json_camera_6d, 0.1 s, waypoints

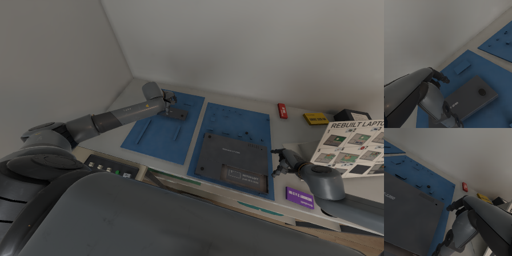R 383 159 590, -11 49 86, 37 -79 49, 69, tips 17 -13 122, 29 101 125, 6 44 75, -13 40 67. L -126 -128 765, 0 55 84, -28 81 -52, 62, tips 17 7 123, 28 -99 125, 6 -44 75, -13 -40 66. Base. Head 15 57. Camera 641, 0 -55 -84
{"right": {"position": [0.383, 0.159, 0.590], "rotation": [-0.922, -0.375, 0.099, 0.373, -0.785, 0.494], "gripper": 0.069, "thumb": [0.017, -0.013, 0.122], "index": [0.029, 0.101, 0.125], "middle": [0.006, 0.044, 0.075], "ring": [-0.013, 0.040, 0.067]}, "left": {"position": [-0.126, -0.128, 0.765], "rotation": [0.961, 0.230, -0.152, -0.275, 0.805, -0.525], "gripper": 0.062, "thumb": [0.017, 0.007, 0.123], "index": [0.028, -0.099, 0.125], "middle": [0.006, -0.044, 0.075], "ring": [-0.013, -0.040, 0.066]}, "base": [0.000, 0.000, 0.000], "head": [0.270, 0.990]}

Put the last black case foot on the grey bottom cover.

{"right": {"position": [0.384, 0.160, 0.590], "rotation": [-0.921, -0.380, 0.088, 0.372, -0.785, 0.495], "gripper": 0.069, "thumb": [0.017, -0.013, 0.122], "index": [0.029, 0.105, 0.124], "middle": [0.006, 0.044, 0.075], "ring": [-0.013, 0.040, 0.067]}, "left": {"position": [-0.129, -0.124, 0.773], "rotation": [0.961, 0.230, -0.151, -0.275, 0.807, -0.523], "gripper": 0.062, "thumb": [0.017, 0.007, 0.123], "index": [0.029, -0.100, 0.126], "middle": [0.006, -0.044, 0.075], "ring": [-0.013, -0.040, 0.067]}, "base": [0.000, 0.000, 0.000], "head": [0.272, 0.990]}
